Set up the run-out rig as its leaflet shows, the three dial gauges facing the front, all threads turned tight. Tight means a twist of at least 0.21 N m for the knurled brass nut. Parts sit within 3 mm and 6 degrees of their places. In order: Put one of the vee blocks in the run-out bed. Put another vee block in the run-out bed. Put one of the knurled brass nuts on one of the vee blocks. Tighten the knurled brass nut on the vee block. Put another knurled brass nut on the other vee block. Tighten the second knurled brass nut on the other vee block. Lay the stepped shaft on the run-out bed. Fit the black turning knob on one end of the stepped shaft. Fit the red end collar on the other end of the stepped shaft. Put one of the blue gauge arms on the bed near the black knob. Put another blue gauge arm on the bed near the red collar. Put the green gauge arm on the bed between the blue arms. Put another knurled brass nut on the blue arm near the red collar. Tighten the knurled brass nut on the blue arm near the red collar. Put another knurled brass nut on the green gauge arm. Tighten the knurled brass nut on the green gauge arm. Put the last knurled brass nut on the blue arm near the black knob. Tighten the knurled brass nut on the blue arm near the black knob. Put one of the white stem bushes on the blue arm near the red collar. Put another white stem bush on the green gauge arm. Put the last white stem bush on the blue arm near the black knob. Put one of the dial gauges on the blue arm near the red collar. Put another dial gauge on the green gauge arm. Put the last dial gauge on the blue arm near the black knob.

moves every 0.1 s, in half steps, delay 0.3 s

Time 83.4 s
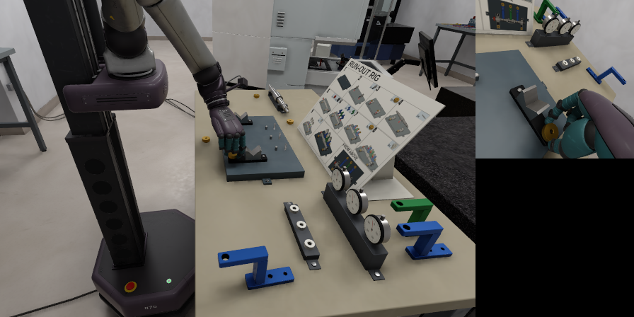C533 R500602415501600502554501416008t507530625i523562626m507543570r490541563l478540557e452481400

Rt503500499i497501500
Rt502498499i498503500
Rt501496499i499505500
Rt498497500i502503500
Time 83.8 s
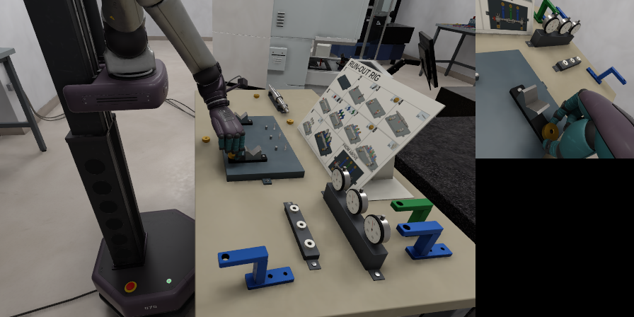C533 R499602415501600502554500416011t515528625i516564625m507543570r490541563l478540557e452481400

Rt491499500i508501500
Rt485504500i514496500
Rt484508500i515492500
Rt491509500i509491499
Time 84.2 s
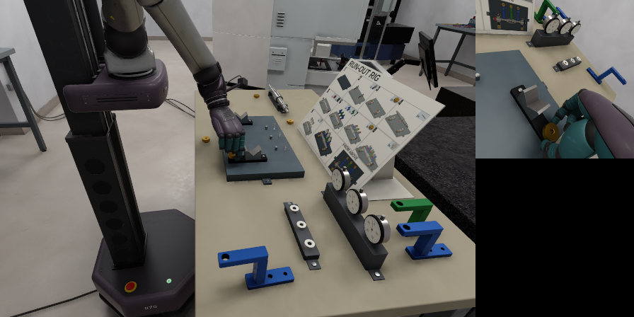C533 R500602415501600502554501416017t516524624i515569626m507543570r490541563l478540557e452481400

Rt501512500i499489498
Rt511515498i493485495
Rt514516497i491483494
Rt516510499i493487496
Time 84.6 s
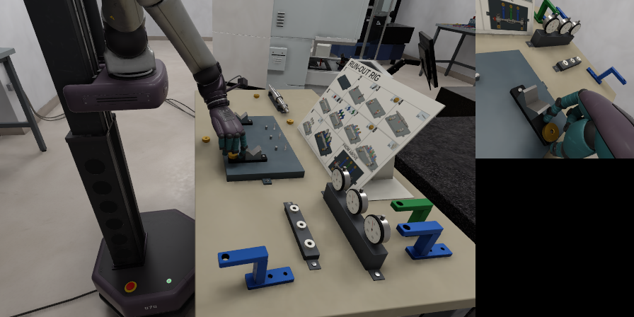C533 R500602415501600502554501416006t499531625i532560625m507543570r490541563l478540557e452481400

Rt515510498i492487495
Rt515511497i492487494
Rt514513496i492486493
Rt515515495i493485493
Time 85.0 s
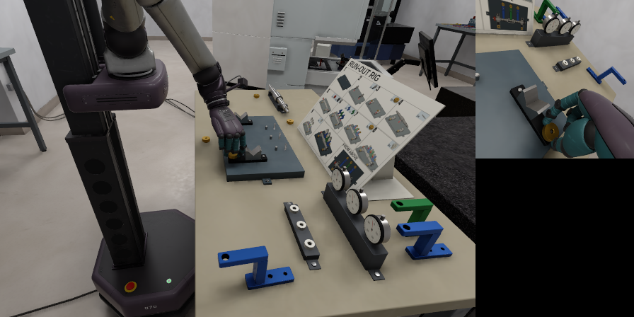C533 R499602415501600502554500416001t502534624i530558625m507543570r490541563l478540557e452481400

Rt514517494i493485493
Rt513519494i495484494
Ri497483494
Rt509520493
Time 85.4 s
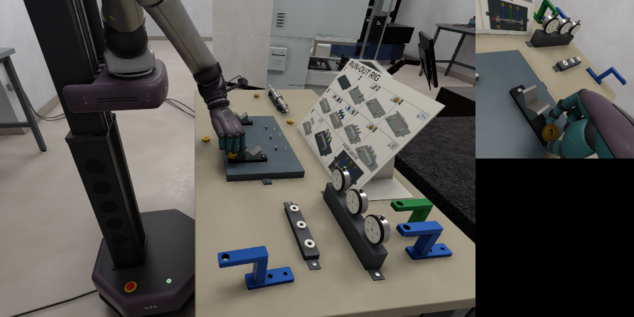C533 R500602415501600502554500416009t508529625i523562626m507543570r490541563l478540557e452481400

Rt502499499i498502500
Rt501496499i499505500
Rt499496500
Rt494498500i505502500
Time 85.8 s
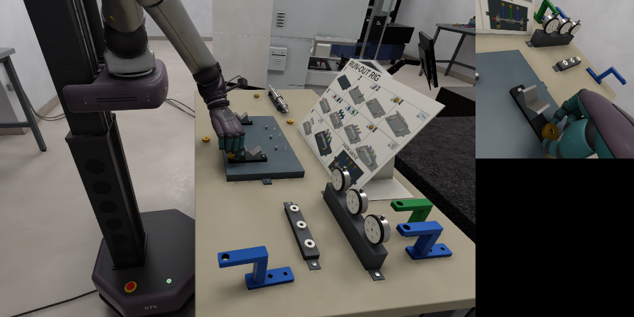C533 R499602415502600501554500416011t516528625i516564626m507543570r490541563l478540557e452481400

Rt487502500i512498500
Rt483506500i515494500
Rt488509500i512492500
Rt497510500i503490499
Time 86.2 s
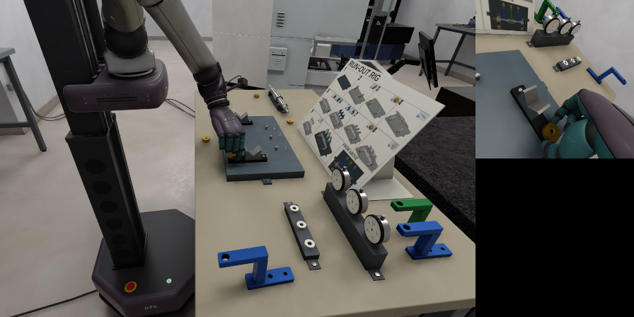C533 R500602415501600502554501416017t515524624i516569626m507543570r490541563l478540557e452481400

Rt508514499i495486497
Rt513517497i491483494
Rt515511499i492487495
Rt515510499
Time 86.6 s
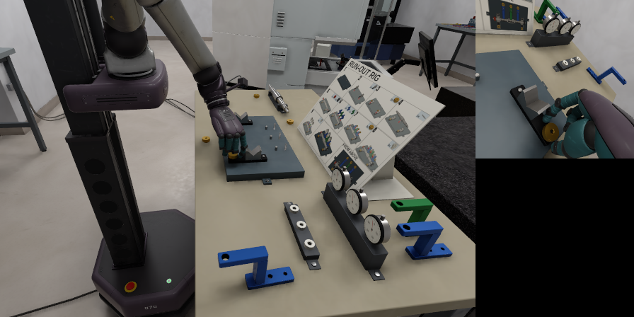C533 R500602415501600502554501416005t499532625i531561626m507543570r490541563l478540557e452481400

Rt516511498i493487494
Rt515513496i493486494
Rt514515495i493485493
Rt514516494i493485493
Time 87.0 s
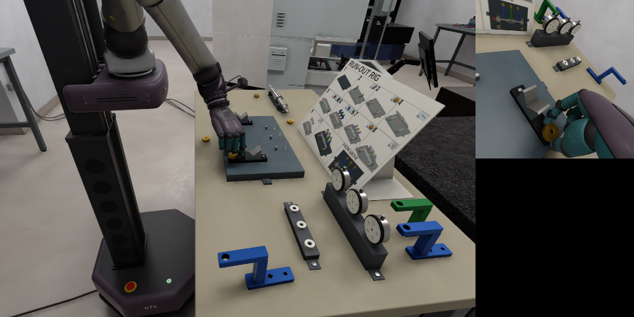C533 R500602415502600502554500416004t503533625i528559626m507543570r490541563l478540557e452481400

Rt513518494
Rt512519493i496483493
hold
Rt503500499i497501500
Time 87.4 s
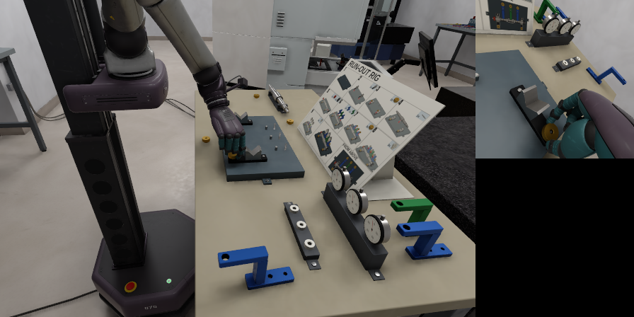C533 R500602415501600502554500416009t509529625i522562626m507543570r490541563l478540557e452481400

Rt500497499i499504500
Rt500496500i500505500
Rt496497500i503503500
Rt490500500i510500500
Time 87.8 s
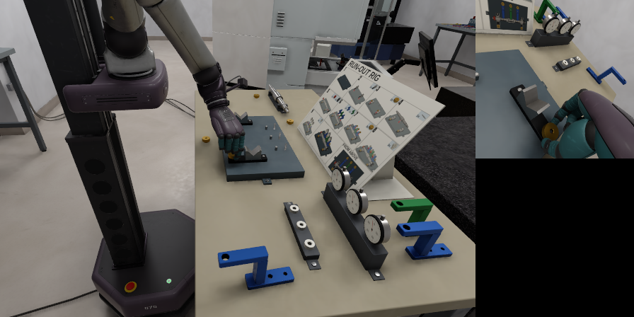C533 R499602415501600502554500416013t517527625i515565626m507543570r490541563l478540557e452481400

Rt484505500i514495500
Rt485508500i514492500
Rt492509500i507491500
Rt504513500i498488498
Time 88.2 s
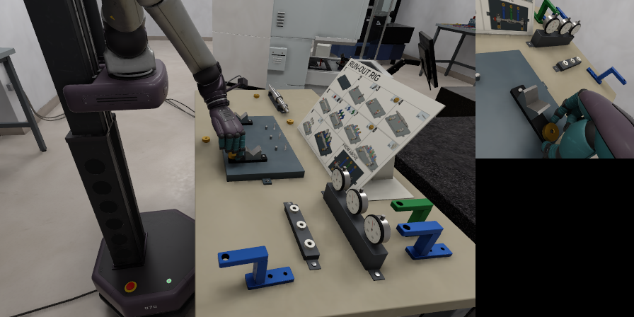C533 R500602415501600502554501416017t512524624i519569626m507543570r490541563l478540557e452481400

Rt512516498i491484495
Rt514516497i491484494
Rt515510498i493487495
Rt515510498
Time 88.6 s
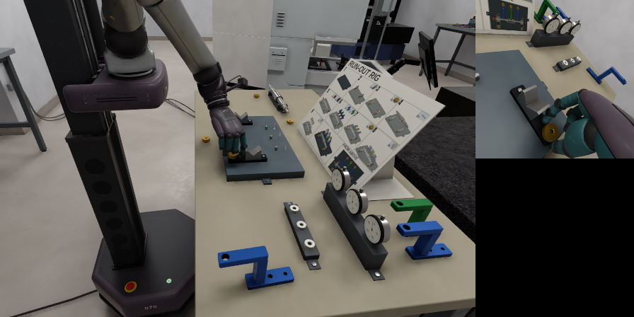C533 R500602415501600502554501416003t500533625i531559625m507543570r490541563l478540557e452481400

Rt516511497i493487494
Rt515514496i492486493
Rt515515495
Rt514517494i494484493
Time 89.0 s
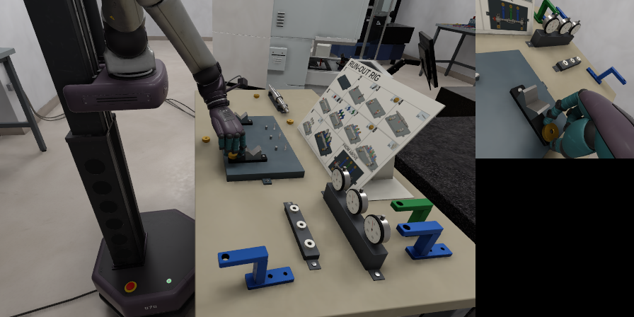C533 R499602415502600502554500416004t503533625i528559626m507543570r490541563l478540557e452481400

Ri495483494
Rt511520494
hold
Rt502498500i498502500
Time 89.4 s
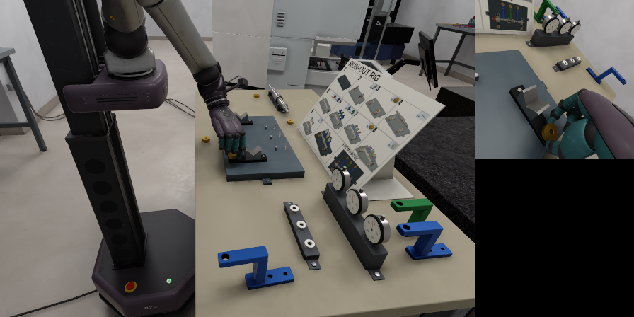C533 R500602415501600501554500416009t510529625i522563626m507543570r490541563l478540557e452481400

Rt501496499i498505499
Rt499496499i500505499
Rt493498500i507502500
Rt486502500i513497500
